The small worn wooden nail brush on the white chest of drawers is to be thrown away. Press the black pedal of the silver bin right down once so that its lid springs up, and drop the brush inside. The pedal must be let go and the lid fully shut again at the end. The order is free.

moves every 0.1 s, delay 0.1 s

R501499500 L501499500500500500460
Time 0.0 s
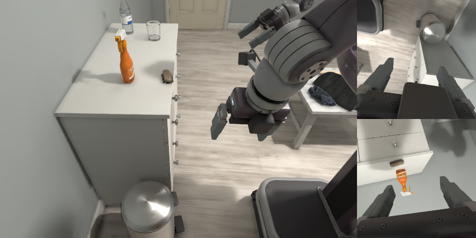C543 R564595457419555479519491402094e622495459 L534592334488596525401489495094e597495326

R494500501508495499500 L498502506499507504460
R482503503521488497500 L493507516497517509460
R473504505529483495500 L491511523495524512460
R470504506532481495500 L490513525494526513460
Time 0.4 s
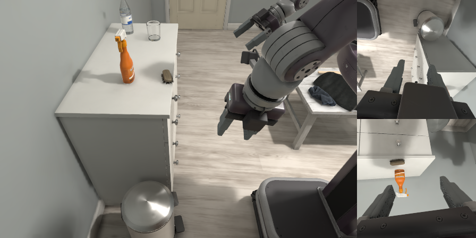C543 R559596458423561481530509405094e621495457 L533594339484596525402481511035e597496328

R470503507532481495500 L490512525493527514480
R469502507532481494500 L491511525493527514500
R468501506531481493500 L491510524492526514500
R466500505531481493500 L491511524491525514500
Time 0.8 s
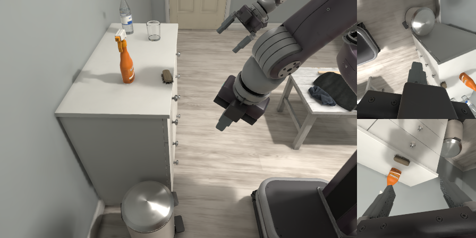C543 R546598461433573491557544430094e615494450 L528599349475594523419467549000e595498333

R465499505531481492500 L491511524490525514500
R464499505530482491500 L492511524490525513500
R469498504526485492500 L493509520491521511500
R477498502518489494500 L495506514493515508500
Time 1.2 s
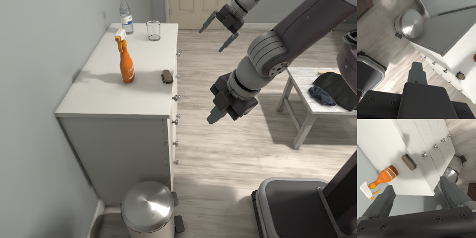C543 R531598463442581507577557471094e607497445 L524604359465591521449463578000e593501340

R484497501513493496500 L498503509495511506500
R486497501511494496500 L498502508496509505500
R486497501511494496500 L499503508496508505500
R483498501512492495500 L497504510494510505500
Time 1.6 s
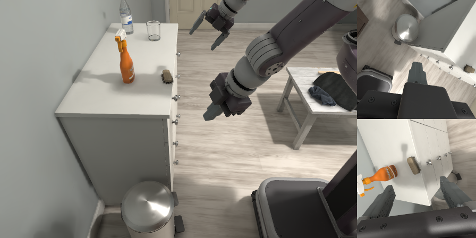C543 R523598463447583517583555492094e600498442 L522606364461590520466466588000e592503343

R473497501518489491500 L495507515491515508500
R463496499523485487500 L493509520488520511500
R457495496525483484500 L493510522486523512500
R457494495525484484500 L494509522485522512500
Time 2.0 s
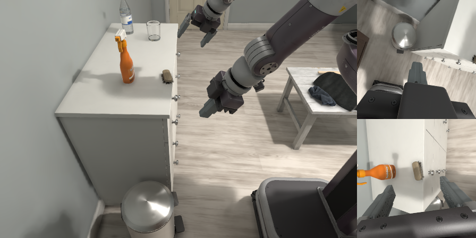C543 R511597464455584531589540521094e592503438 L520610371454587517492476597000e591507348

R464494494520487487500 L494508520487519511500
R471495494515491491500 L496507517488516509500
R478495495511493493500 L497505514489513508500
R488497497507496496500 L499502508493508505500
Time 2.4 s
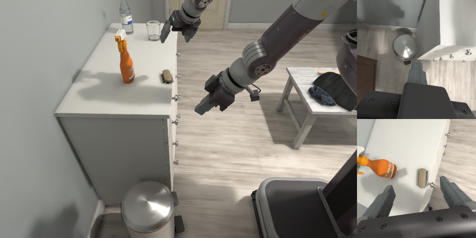C543 R496596461464581545589515543094e582518432 L517614379446583515521496598000e589510355

R496498499
hold
hold
L501500499
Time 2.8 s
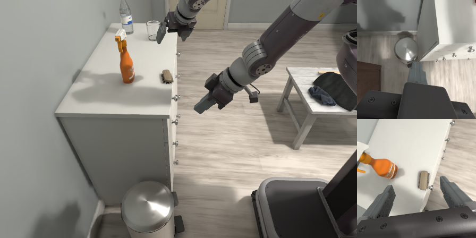C543 R494595461465580548588511546094e579523430 L517614380444582514526500597000e588511357

hold
R502498499
R503498499
hold
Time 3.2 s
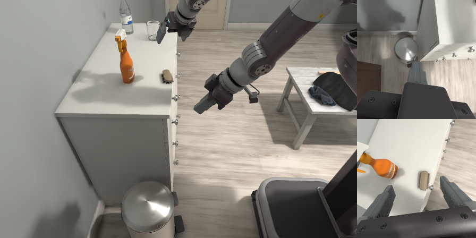C543 R494595461465580548588511546094e580523430 L517614380444582514525500597000e588511357

hold
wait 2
R501503499e499507500 L502504499e498504500
R501510499e499514500 L502511499e498512500
R501518500e499520500 L501518499e498519500
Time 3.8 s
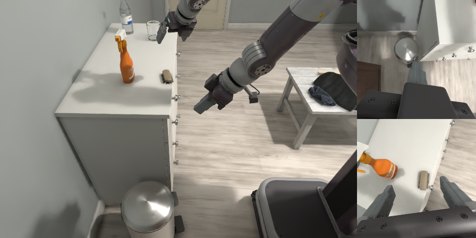C543 R494596461465580548588512546094e580523430 L517615380444582514525500597000e588511357

R501523500e498523500 L500523499e497524501
R502521499e499522500 L501521499e497522500
R502518499e499521500 L501519500e499520500
R501517499e499521500 L501518500e499520500
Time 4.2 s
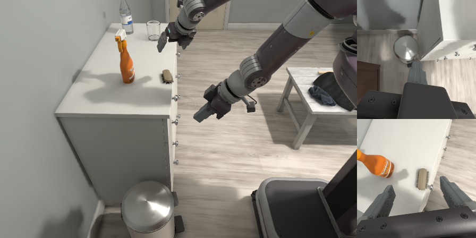C543 R494605461465580548588511546094e579531430 L517624380445582514525500597000e587520357

R501517500e499521500 L502517499e499520500
R501516500e499521500 L501516499e500519499
R501517499e500521500 L501517499e500520499
R501519499e499522500 L501519499e499521500
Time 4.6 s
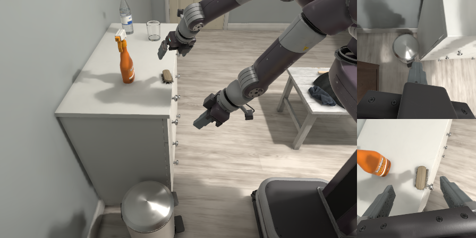C543 R494613461465580548588511546094e579539430 L517632380444582514525500597000e587528357

R502518499e499521500 L501518499e499520500
R502518500e500521500 L501518499e499520500
R501517500e500521500 L501517499e499520500
R501514500e500520500 L501514500e500517499
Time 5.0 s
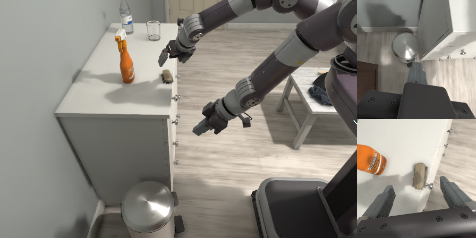C543 R494621461465580548588511546094e579547430 L517640380444582514525500597000e587536357

R501506499e501514500 L501507500e502511499
hold
hold
hold
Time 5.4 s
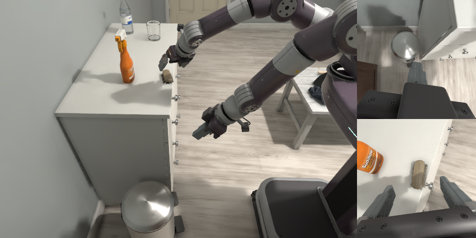C543 R494625461465580548588511546094e580552430 L517644380444582514525500597000e588540357

hold
R498513507500501500500
R494524513500503500500
R493529516500503500500
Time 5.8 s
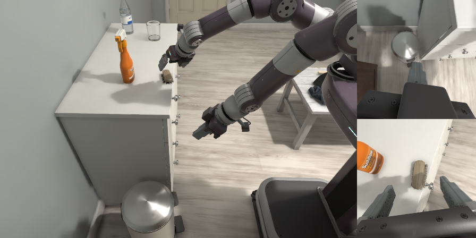C543 R494626462465580548588512546094e579554431 L517644380444582514525500597000e588540357

R493526514501503500500
R494522512
R495518511
R495514509
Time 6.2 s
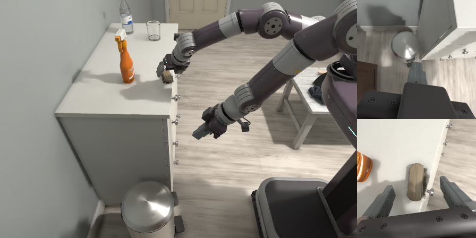C543 R491638468468580550590510542094e575568434 L517644380444582514525500597000e588540357

R496511506
R498505503
hold
hold
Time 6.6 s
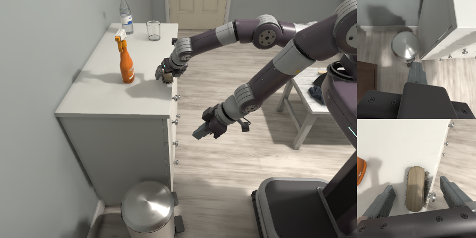C543 R489643471467580550590511542094e574577435 L517644380444582514525500597000e588540357

R502499499500500500460
R502499499500500500460
R502500499500500500460
R502499499500500501460
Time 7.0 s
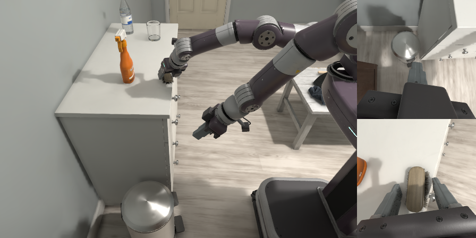C543 R489643471468580550590511542053e574577435 L517644380444582514525500597000e588540357

R502499500500500501460
R503504500500500500490
R502504500499500499490
R502504500499500499490
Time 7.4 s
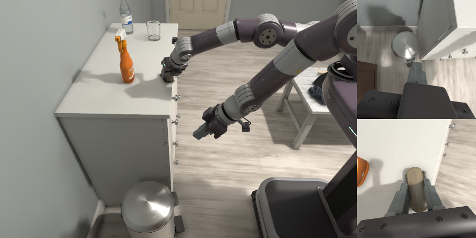C543 R488642471466580550590512542032e574576435 L517644380444582514525500597000e588540357

hold
hold
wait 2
R503488500 L501504499
R503471498 L500508500
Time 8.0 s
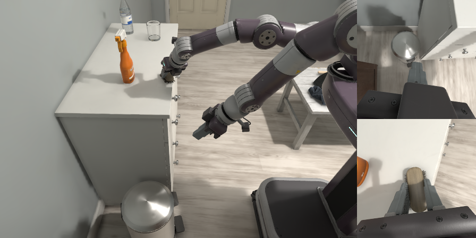C543 R488642471467580550590511542032e574576435 L517644380444582514525500597000e588540357

R503452495500497500500 L500509500500500499500
R505446491501493499500 L501508499
R506444486501490499500 L501509499
R507447481501488498500 L501510499
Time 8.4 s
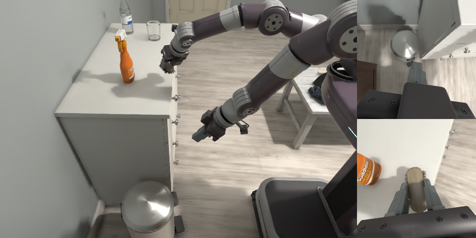C543 R489626470465580548588511546032e577562435 L516648380445583514525500597000e586543357

R508450476501486498500 L501510499
R509452471501485498500 L501509499
R511456465501484498500 L501509500
R513461460501483498500 L501510500
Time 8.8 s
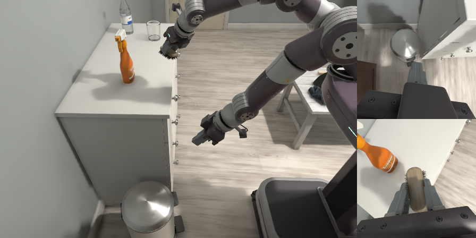C543 R491605460458580542578508562032e584544431 L516652380445582514525500597000e585546358

R515466456501482498500 L501510500
R515471452501481498500 L501509499
R516476451501481498500 L501509499
R516481450501481498500 L501509499
